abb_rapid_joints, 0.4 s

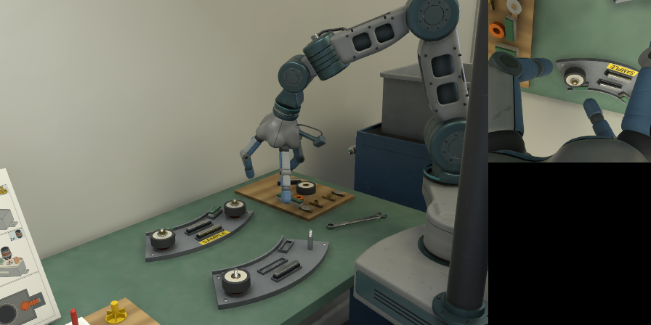R joints 44 -89 7 115 11 41 -38, 501 139 145, 31 11 -95, 24 95 18, 66, tips 0 -42 157, 124 0 138, 0 42 157, -124 0 138. Torso joints 564. Camera -448 787 582, 80 -49 -34, -53 -85 -4
MoveAbsJ [43.8,-89.4,7.2,114.5,11.1,40.6,-37.5], vmax, fine, tool0;
g_MoveTo 65.6;
Set_thumb [0.0,-42.2,156.9];
Set_index [123.8,0.0,138.3];
Set_middle [0.0,42.5,157.4];
Set_ring [-124.0,0.0,138.1];
Set_torso [564.1];

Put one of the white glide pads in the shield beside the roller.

MoveAbsJ [49.3,-79.4,18.3,103.7,8.1,42.7,-69.1], vmax, fine, tool0;
Set_thumb [0.0,-42.0,156.9];
Set_index [124.1,0.0,138.0];
Set_ring [-123.3,0.0,138.7];
